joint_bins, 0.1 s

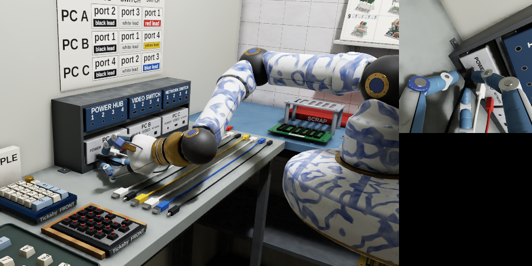R joints 20 90 64 119 8 -90 -6, 598 223 37, 94 5 -34, 22 -85 47, 24, tips 0 -20 146, 17 10 146, -17 10 147. Torso joints 508. Base. Camera -35 862 383, 50 -82 -29, -84 -54 6

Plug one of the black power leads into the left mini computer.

128 128 128 128 128 128 128 30 128 130 128 126 127 128 129 128 128 128 128 128 128
